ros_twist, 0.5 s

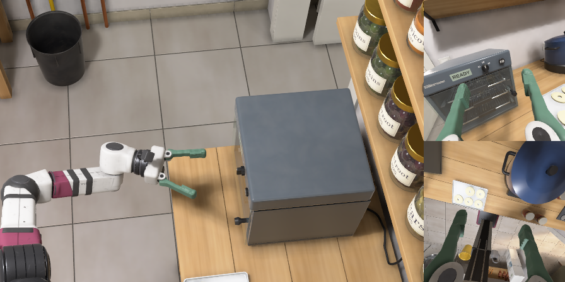R 540 22 419, 0 0 -100, 0 -100 0, 100. L 441 488 257, 95 -33 0, -33 -95 1, 100. Camera 342 -307 1788, 8 50 -86, 99 -13 2

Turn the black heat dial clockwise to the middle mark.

finished: true
